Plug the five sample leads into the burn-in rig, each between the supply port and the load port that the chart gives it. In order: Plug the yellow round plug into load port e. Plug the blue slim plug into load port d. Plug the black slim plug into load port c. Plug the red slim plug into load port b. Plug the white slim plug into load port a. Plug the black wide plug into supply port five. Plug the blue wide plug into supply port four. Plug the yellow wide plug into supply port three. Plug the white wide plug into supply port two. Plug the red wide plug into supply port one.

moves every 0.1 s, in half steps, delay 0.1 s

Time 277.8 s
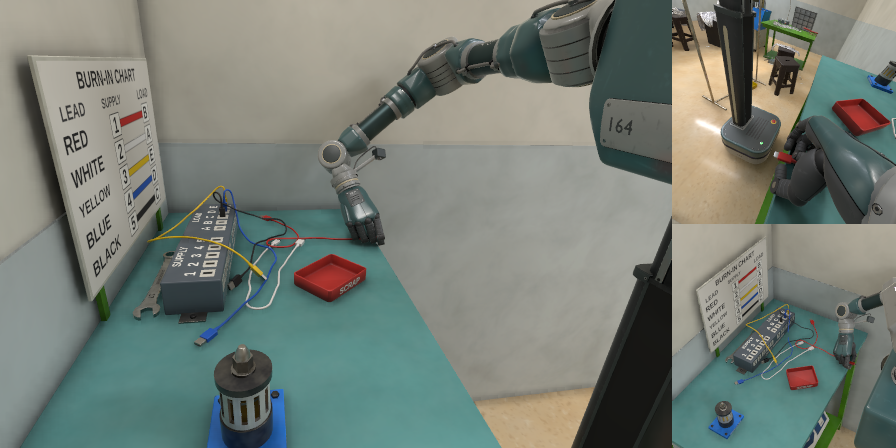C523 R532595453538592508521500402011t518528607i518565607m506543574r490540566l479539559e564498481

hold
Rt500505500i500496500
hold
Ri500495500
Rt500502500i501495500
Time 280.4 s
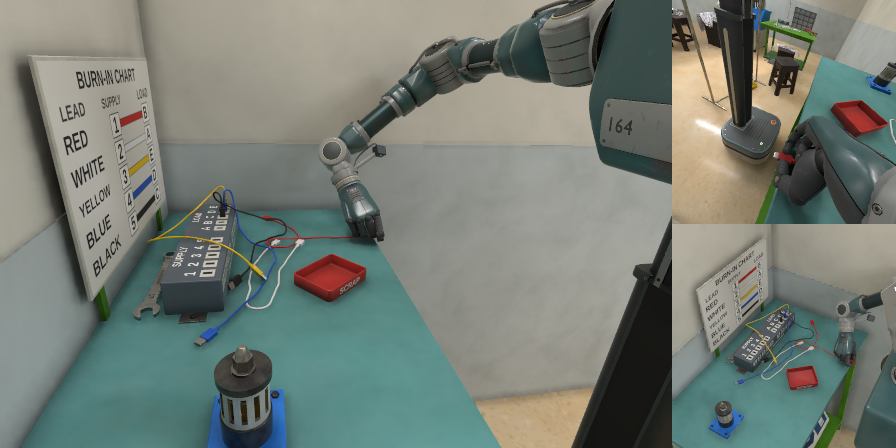C523 R532592453539592508521500402001t518534606i518557608m507545563r490542556l478542551e566497482

R497430497507510511500
R488426495511518517500
R475432492515522523500
R465442492516524524500
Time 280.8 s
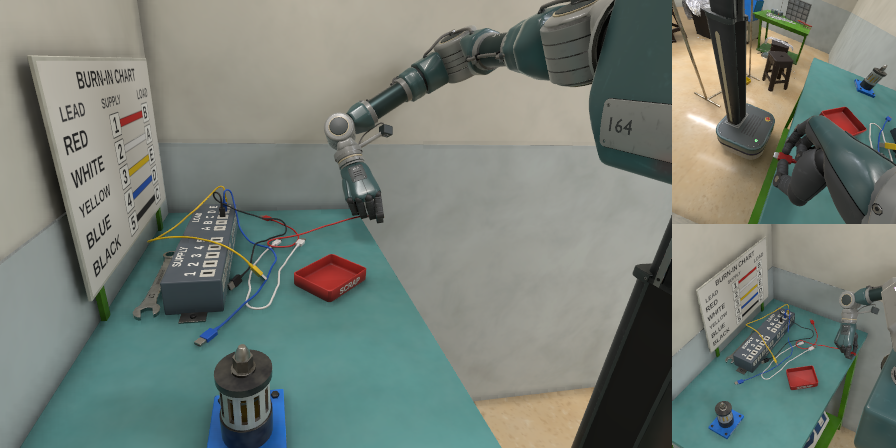C523 R530578453530595511511508401001t518535606i518557608m507545563r489542556l478542551e578489485

R458452491519524524500
R452462489519524524500
R449470486519524524500
R446476486519524524500
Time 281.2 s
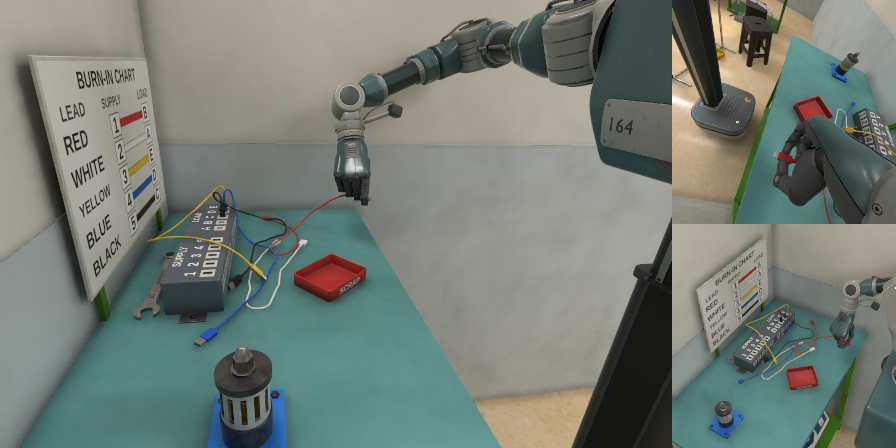C523 R521570452518597519495520402001t518535606i518557608m507545563r489542556l478542551e582486486

R440484484522524524500
R436490483522524524500i502491495r500501500
R432494482520524522500t501509496i502490494
R429496482519524524500t501511495i502488493
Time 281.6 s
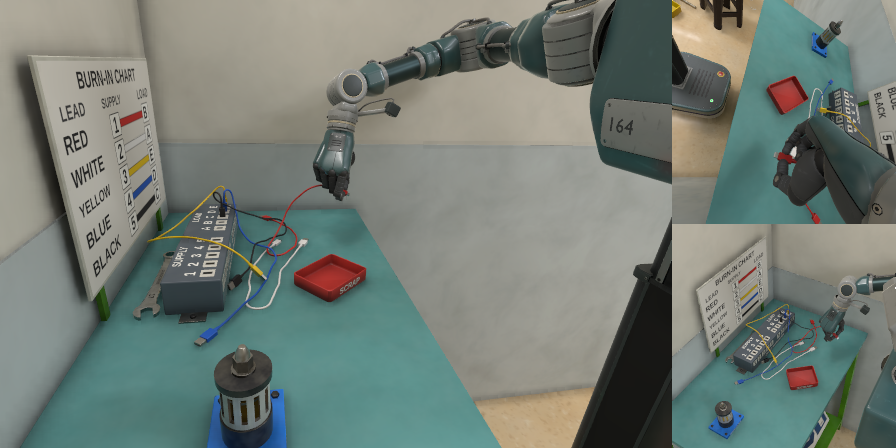C523 R508566449506595532473532409001t518535606i518557608m507545563r490543556l478542551e580487486

R427498481519524524500t502512494i503487492
R426498480519524524500t502514493i502486491
R424500478518524525500t503516491i500484489
R423500480518526525500t503517491
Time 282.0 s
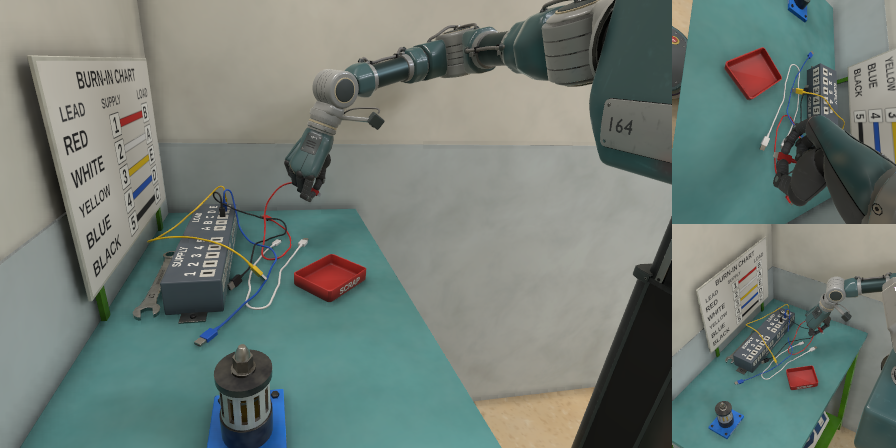C523 R489566446496589546450538422001t518535606i519556608m507545563r490543556l478542551e567492483

R424500481517526527500e443516481
R427498481515524528500e444516477
R430498484515524528500
R436502483515524528500
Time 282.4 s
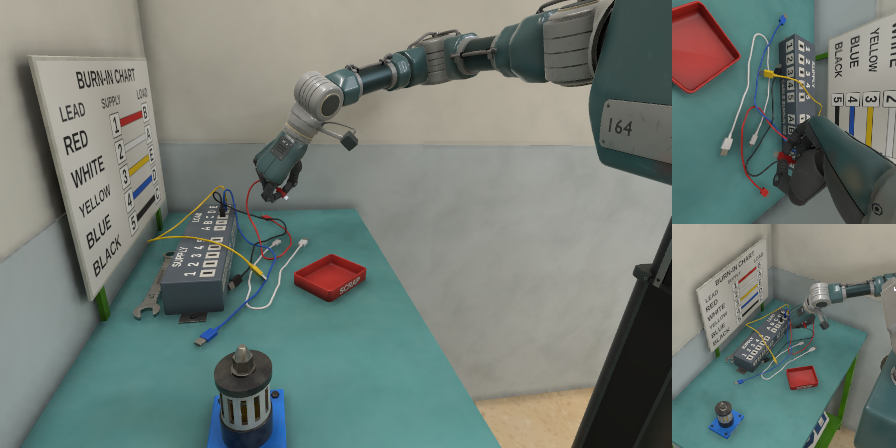C523 R474565443489582555432534435001t518535606i519556607m507545563r490543556l478542551e558495479

R438502484515524528500
R442504485515524528500
R446508486517524527500
R451510487517524527500
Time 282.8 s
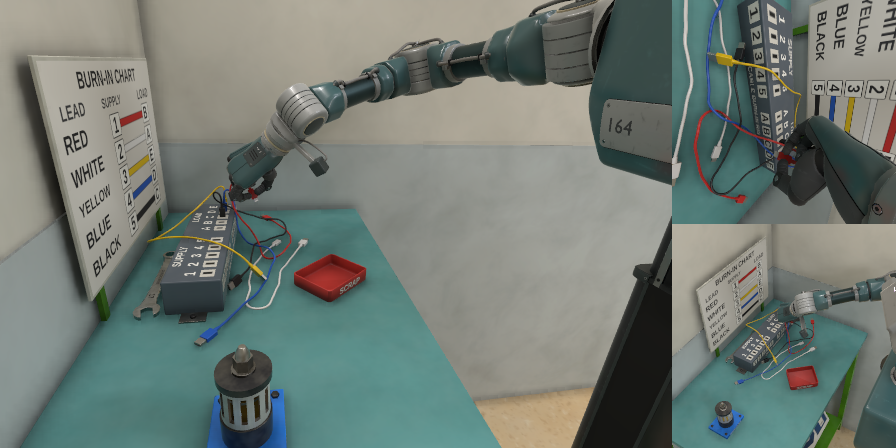C523 R460565440484574566416524452001t518535606i519556607m507545563r490543556l478542551e547501473

R456512490517524527500
R462516489518524525500
R469518490519524524500
R478518492516522521500
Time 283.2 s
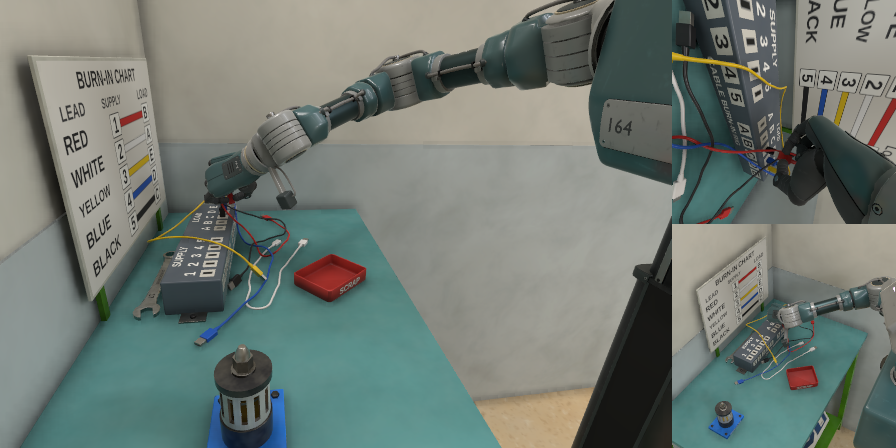C523 R450567438483562577405512470001t518535606i519556607m507545563r490543556l478542551e537508464

R488520495513518516500e473522464
R497522497509510511500
R501518498506504505500
R503510500503502503500
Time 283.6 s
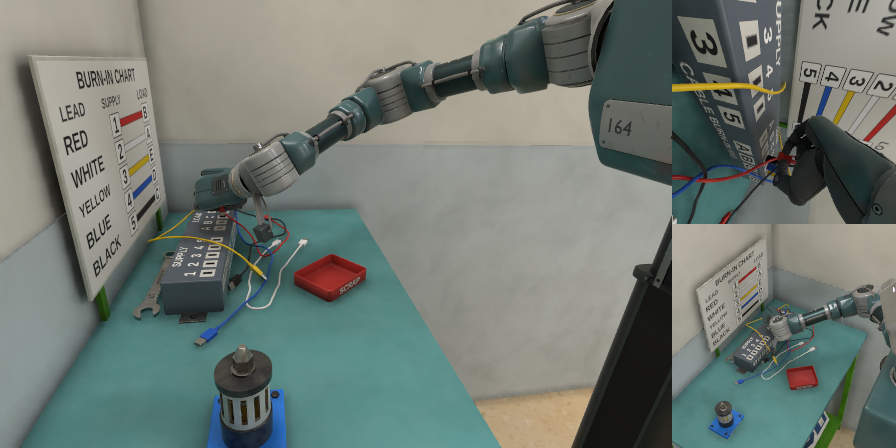C523 R446572438486552584401501483001t518535606i519556607m507545563r490543556l478542551e531514456

hold
hold
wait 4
R503496500
hold
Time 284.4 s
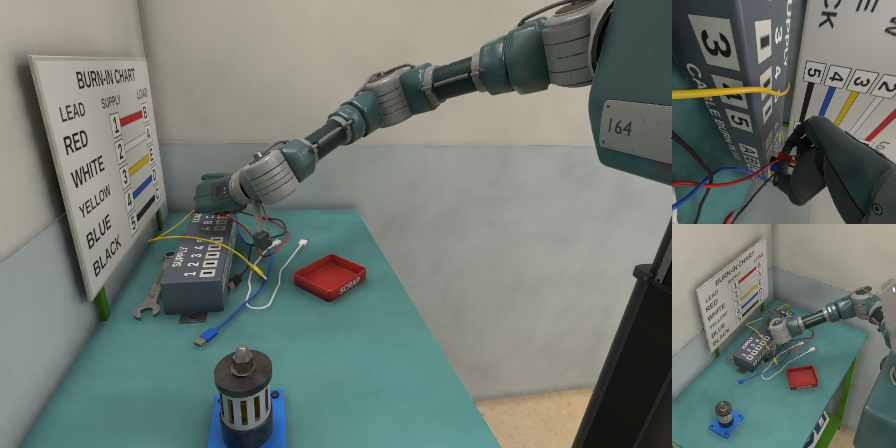C523 R446572438486552585401501483001t518535606i519556607m507545563r490543556l478542551e531514455

hold
hold
R500502497504500495500
R498506496509500492500
R498506496508498494500
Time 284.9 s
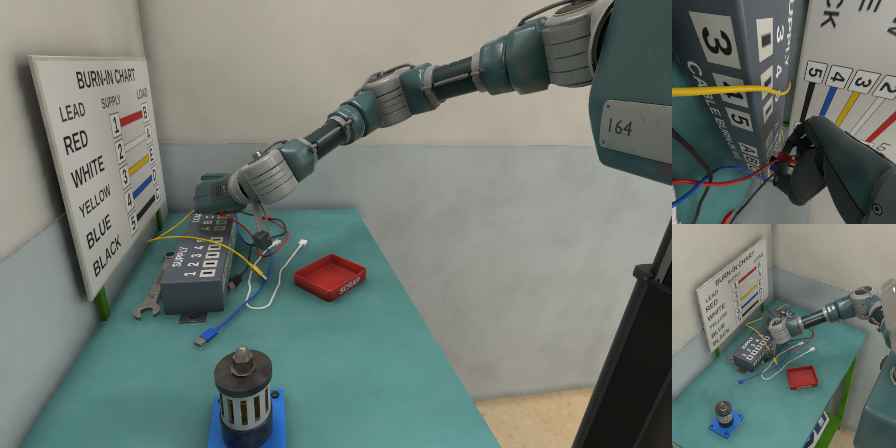C523 R446573438487550585401503484001t518535606i519556607m507545563r490543556l478542551e531514455

R501504496505498497500
R501502498
hold
hold
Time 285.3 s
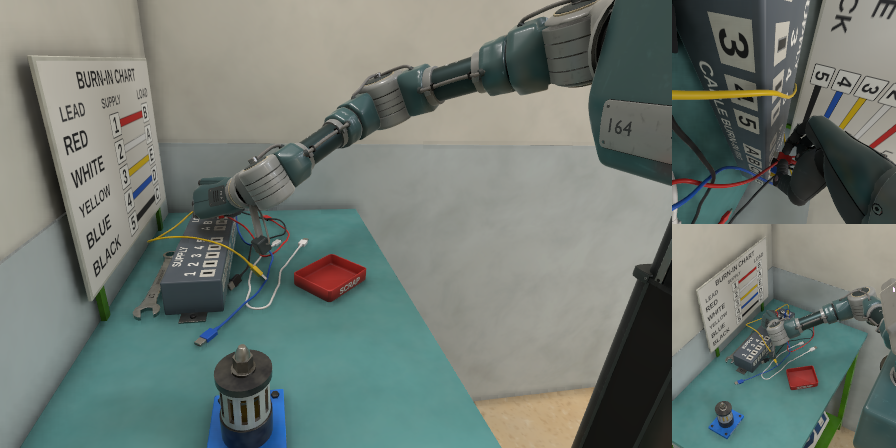C523 R445574438488548587402506483001t518535606i519556607m507545563r490543556l478542551e530515453

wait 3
R503500497
hold
R503502497
R503504500
R503506500
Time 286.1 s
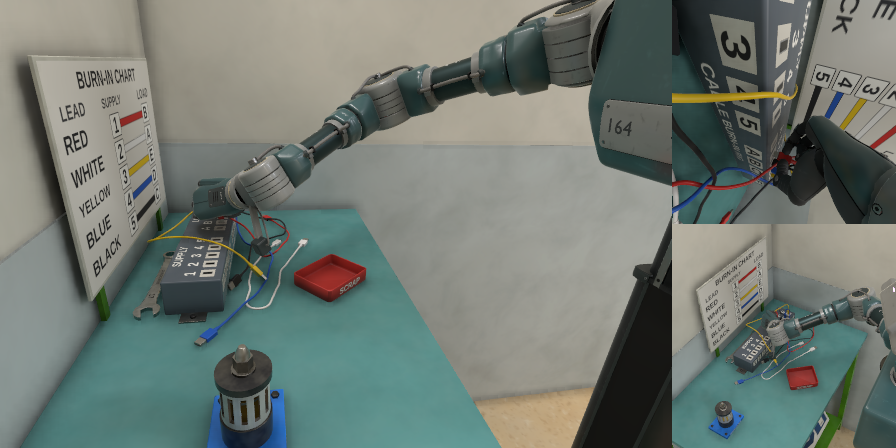C523 R445574437488548587402506483001t518535606i519556607m507545563r490543556l478542551e530515453

hold
R503504497
hold
hold
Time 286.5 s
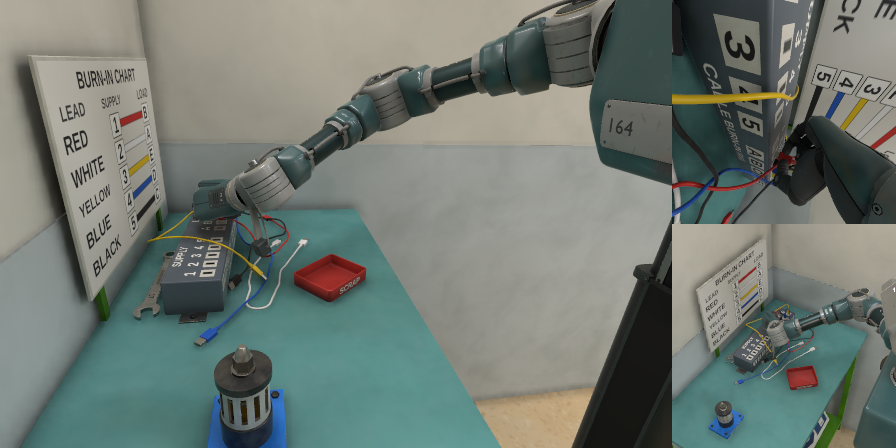C523 R445575438488548587402506483000t517535606i519556607m507545563r490543556l478542551e530516453

R504508498
R504510498t503520488i504482488
R505512497t504521487i504481487
R505514497
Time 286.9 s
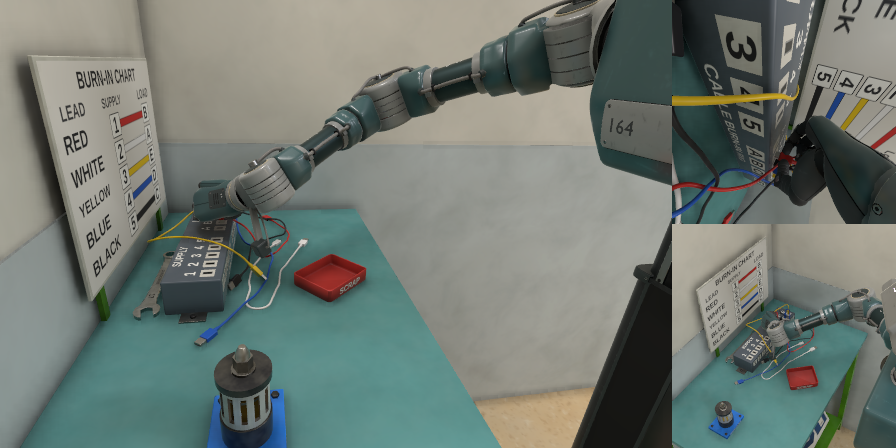C523 R445575438488548587402506483000t517535606i519556607m507545563r490543556l478542551e530516453

R505516497
R507518495
R507520495
R507522495
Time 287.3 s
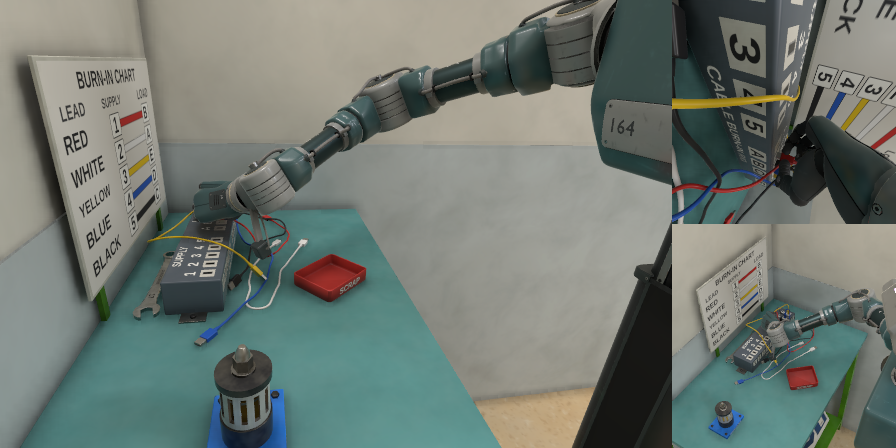C523 R446576437488548587402505483000t515536606i519556607m507545563r490543556l478542551e529517452

hold
hold
hold
hold
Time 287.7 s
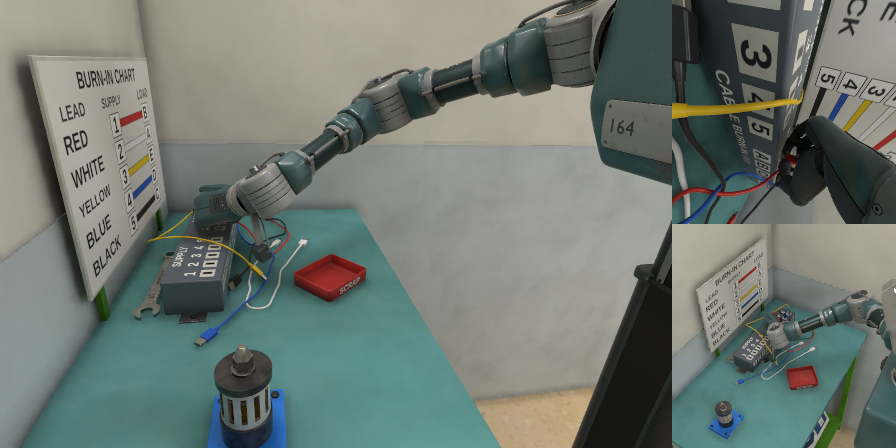C523 R446577437488548587402505483000t515536605i519555607m507545563r490543556l478542551e529517452

hold
hold
hold
R507506498
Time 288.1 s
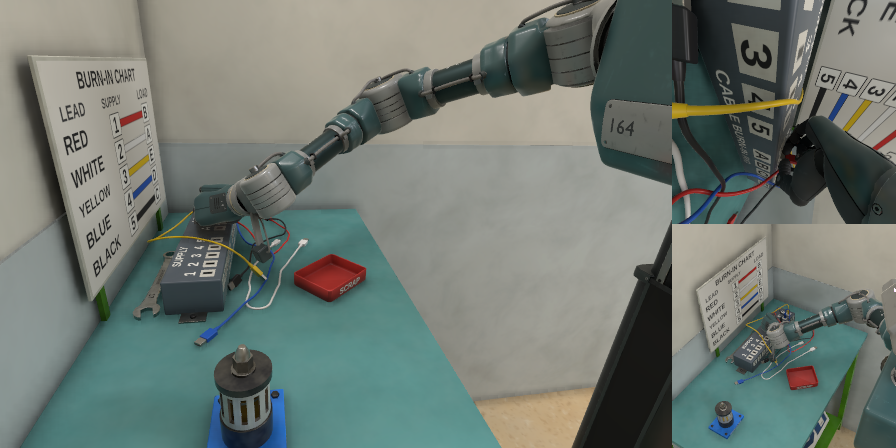C523 R446577437488548587402505483000t515536605i519556607m507545563r490543556l478542551e529517452

R507502498t504517490i503483489
R504498498t504516491i503484490
R504494498t504515492i503485491
R504488498t504514493
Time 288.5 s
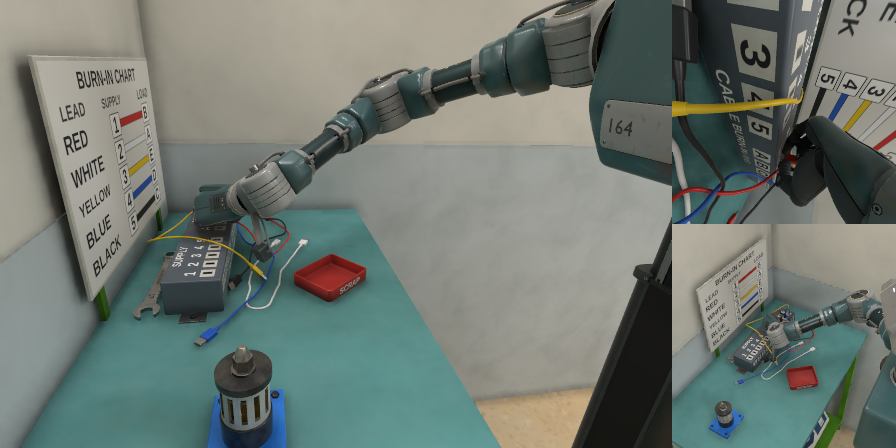C523 R446577437488548587402506483000t515536605i519556607m507545563r490543556l478542551e530517452

R504482498i503486491
R504476498t503514493
R503472500498500499500i503487492
R506474499495494493500t503513493
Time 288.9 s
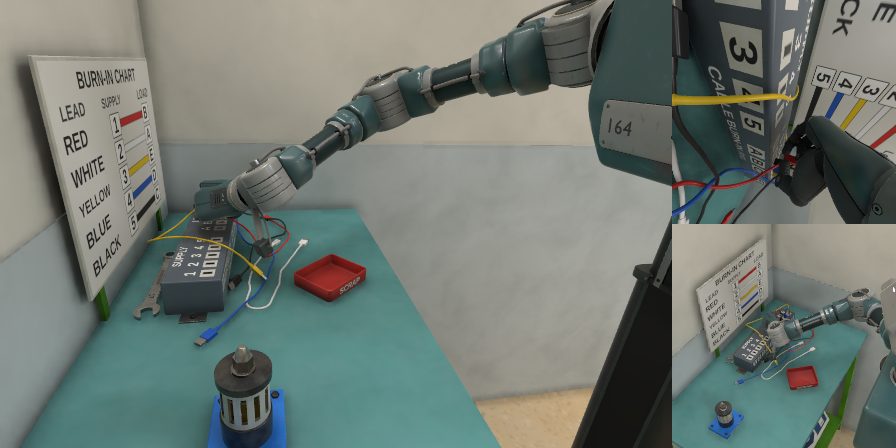C523 R446574437488548587402506483000t515535606i519556607m507545563r490543556l478542551e530516453

R511478499492488488500
R522480502487482484500
R531484503484478479500
R542488506482476475500e540462549
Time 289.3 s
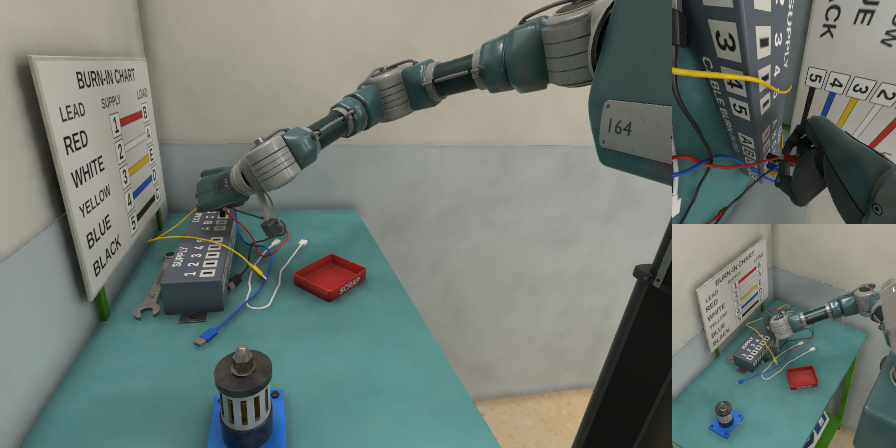C523 R448570437485554583404513475000t515535606i519556607m507545563r490543556l478542551e533511459

R549490507482476475500e544462547
R555490509482478475500e548466545
R560494509485478474500e552472544
R565496510486476473500e549468538
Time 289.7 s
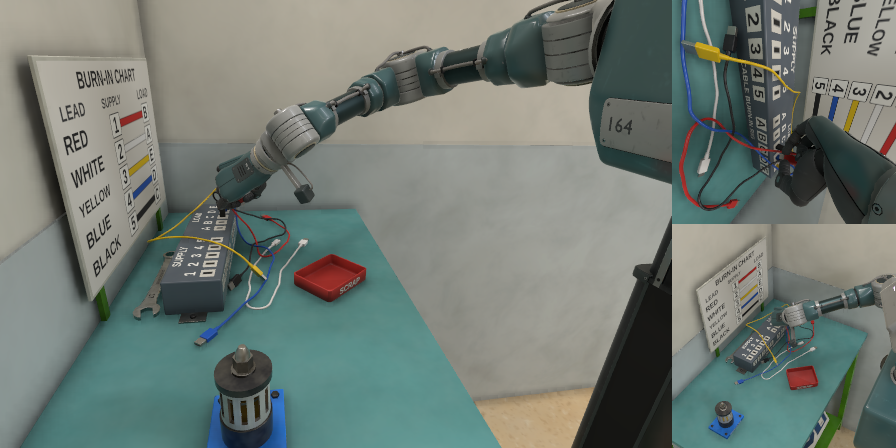C523 R458568439483566573413526457000t515535606i519556607m507545563r490543556l478542551e543504469

R568496510486476473500e553470536
R572496511485478472500
R576498512485478472500
R579498514485478474500
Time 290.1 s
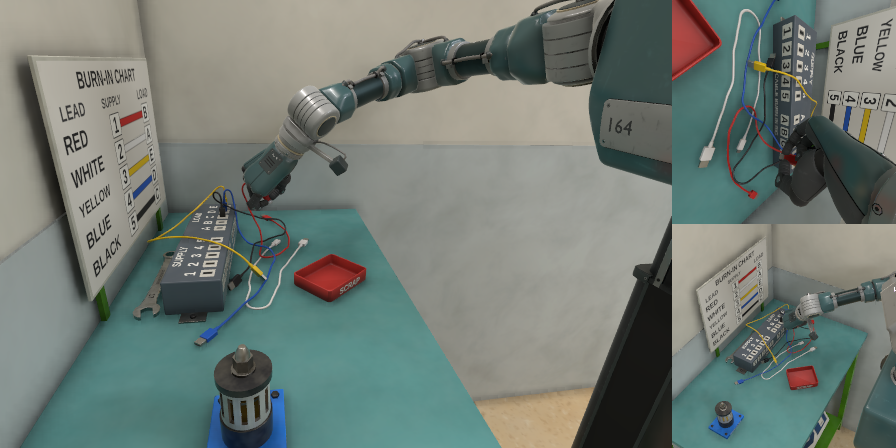C523 R472568441486576563429536440000t515535606i519556607m507545563r490543556l478542551e554498477

R582498514485476474500
R585500514482476475500
R585500514482476475500
R582500514481478476500
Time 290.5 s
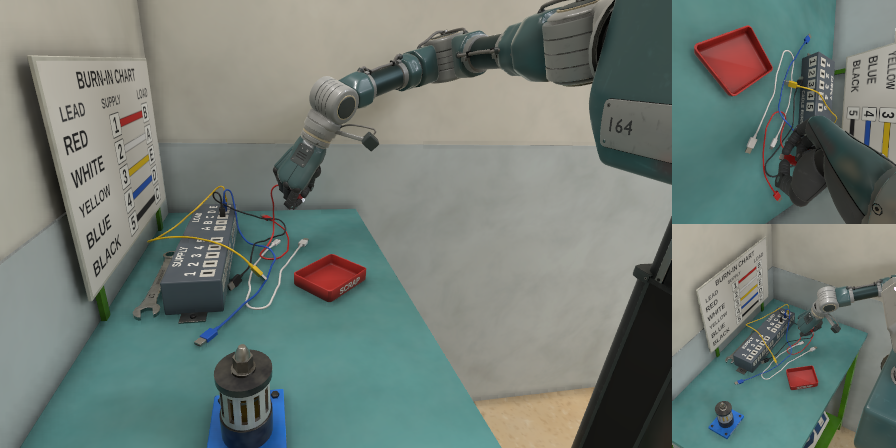C523 R489568443491585552448540425000t515535606i519556607m507545563r490543556l478542551e567493483

R581500513481478476500
R578500513480476478500
R575502513478476476500
R571504512478478476500
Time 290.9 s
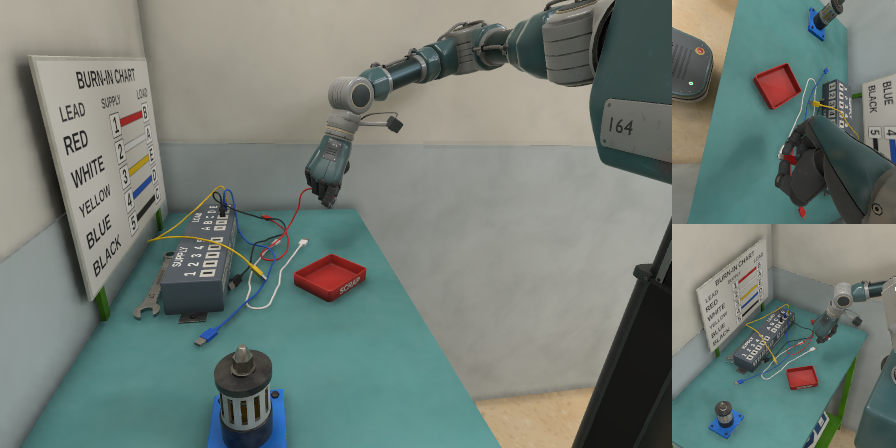C523 R506569446498592538468536412000t515535606i519556607m507545563r490543556l478542551e579488485

R566508511478478476500
R562514510478478476500
R559520510480478478500
R553526508481476476500
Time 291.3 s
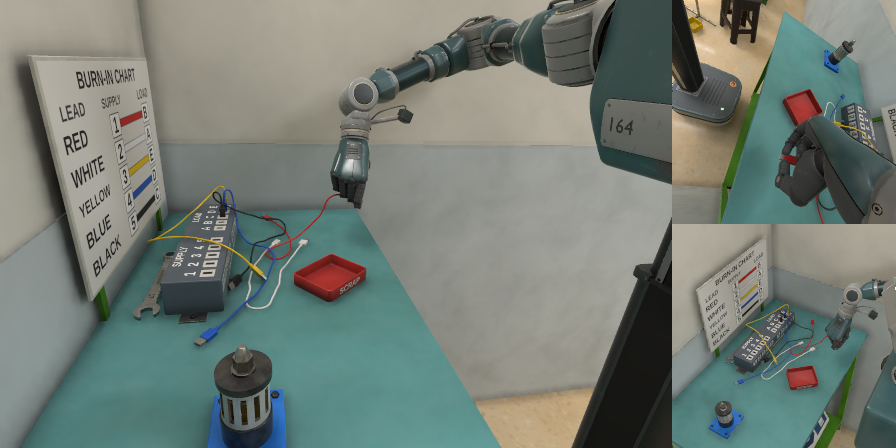C523 R520571448509597523488524404000t515535606i519556607m507545563r490543556l478542551e585485486

R550532505481476476500
R541540503482476475500
R536546504484478476500
R524554502487480478500t502513494
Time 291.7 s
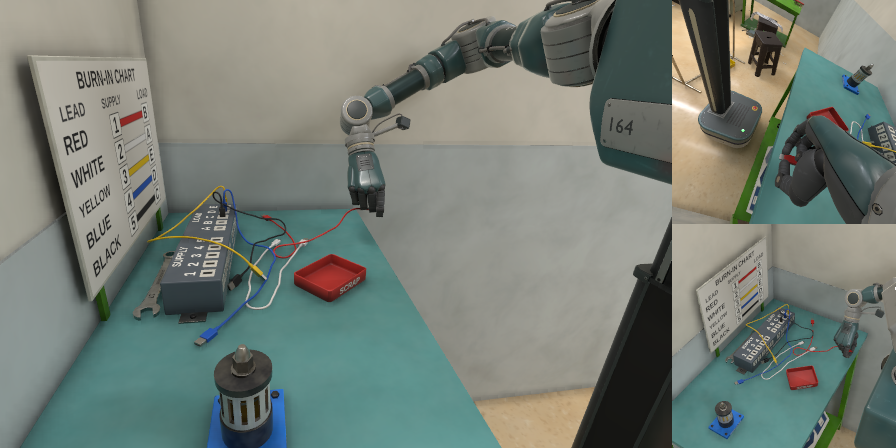C523 R531577449523597512508510401000t515535606i519556607m507545563r490543556l478542551e581487486

R516558500489484483500
R507552498493490489500
R504540498
R503522497
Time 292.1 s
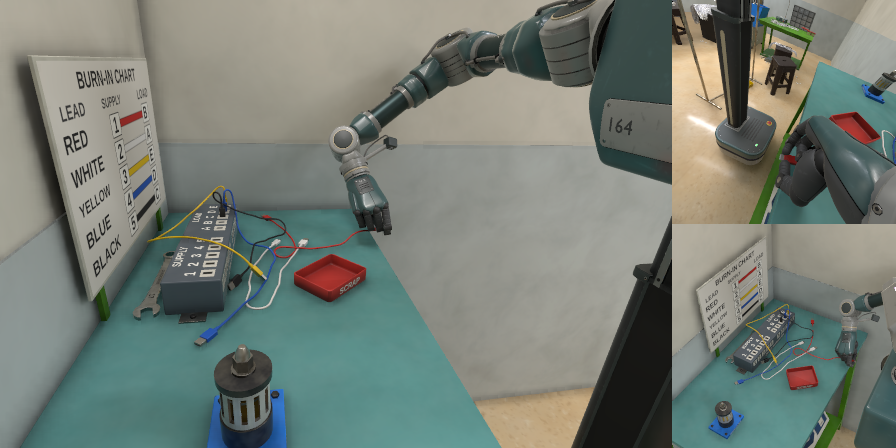C523 R535588449534594507520500402000t515535606i519556607m507545563r490543556l478542551e571494484

hold
hold
hold
R501506498
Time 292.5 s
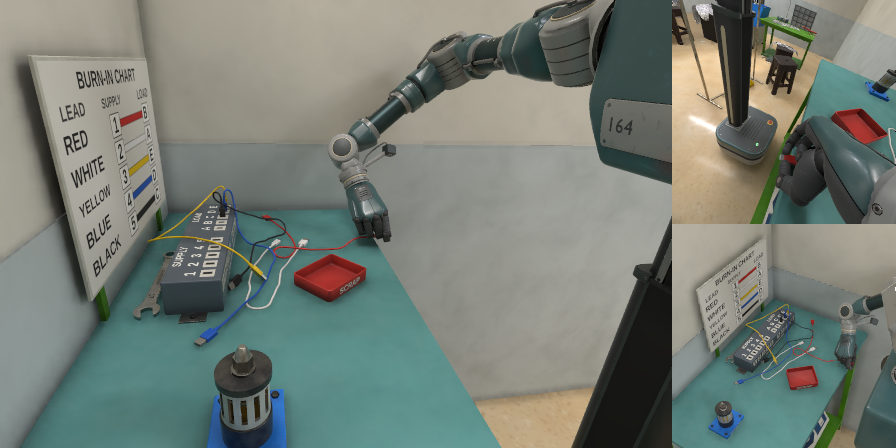C523 R535591449534594507521500402000t515535606i519556607m507545563r490543556l478542551e570495483

R501514498
R501516498
R501514498
R501510498
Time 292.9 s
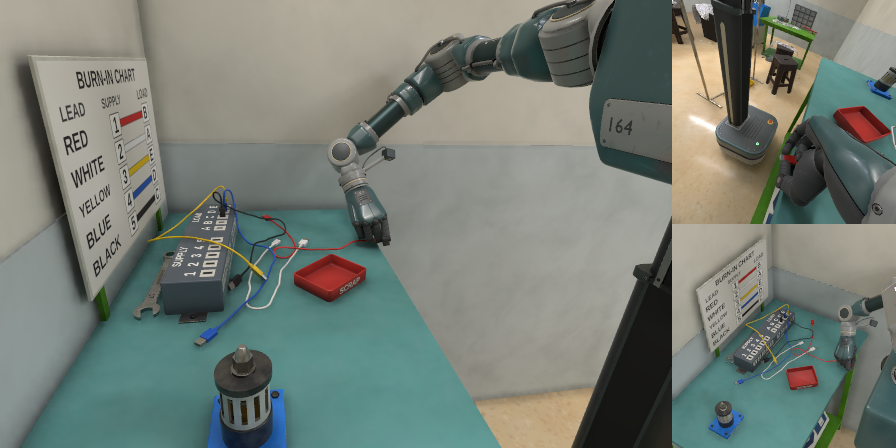C523 R535594449534594507521500402000t515535606i519556607m507545563r490543556l478542551e568496483

R501508498
hold
Rt505514493
hold
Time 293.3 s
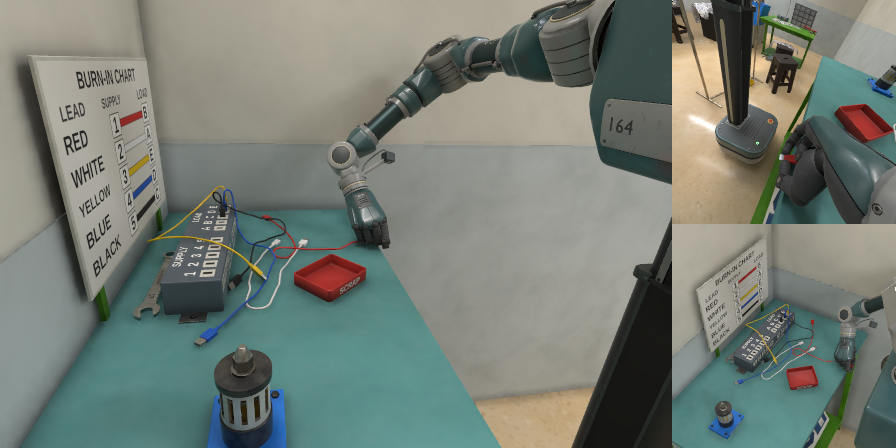C523 R535595449534594507521500402000t515535606i519556607m507545563r490543556l478542551e568497483

hold
Rt503512494i502489494m500500501
Rt502505498i501496497m500499505r500500503l501499503
Rt502497501i499506500m500499509r501496506l501498507
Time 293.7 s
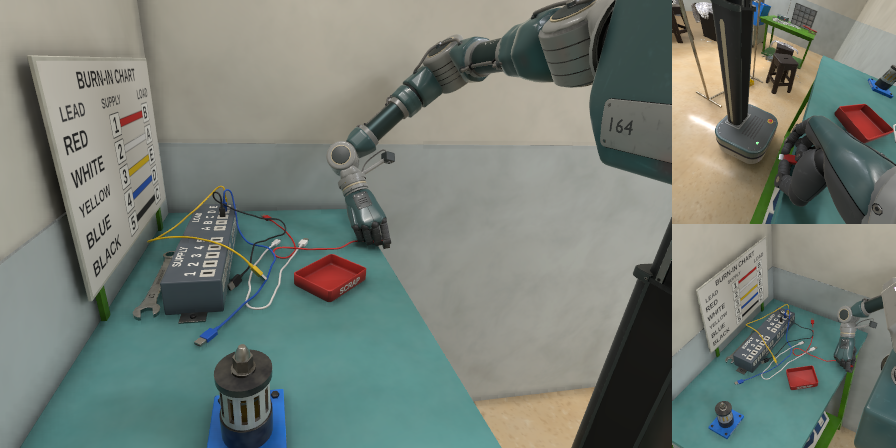C523 R535595449534594507521500402000t516535606i521556608m507544565r490543557l478541552e568497482

Rt502494502i497509500m499501507r500498505l500498505
Rt501494500i498508500m500500506
Rt500496500m500500502r500500502l500500502
Rt500499499i499501500m500500502r500500502
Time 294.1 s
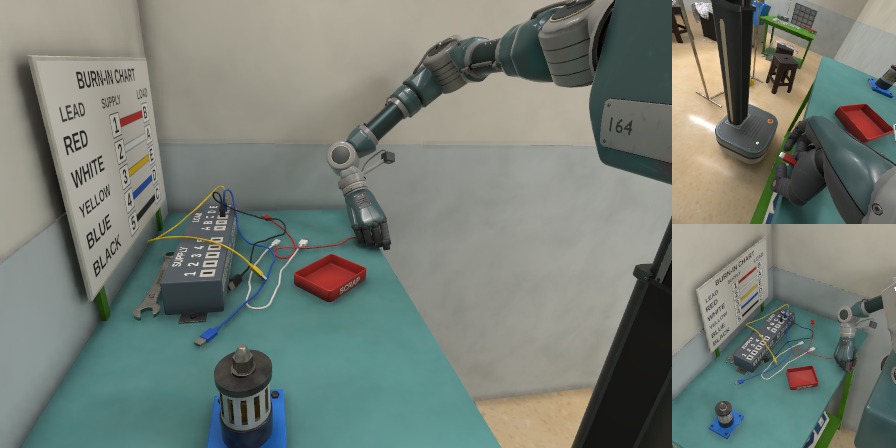C523 R535596449534594507521500402010t518529607i518565608m506544572r490541562l478539557e567497482

Rm500500503r500500502
R501498498t500501500i500499500r500500502l501500501
R500496497m500499503r500500502
R497496497
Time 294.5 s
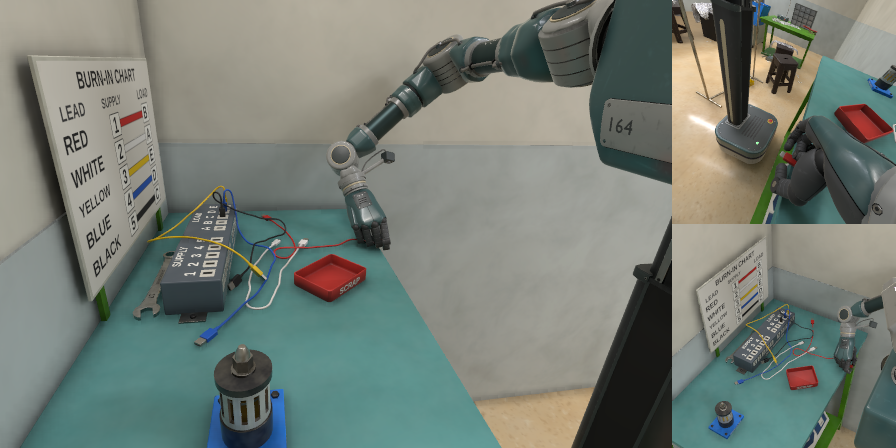C523 R535595449534594507521500402010t518529606i517565608m507544575r490540564l479539559e568497482

R491494495r500500501l500500501
R490494494
R491494495m500500499
R494496498
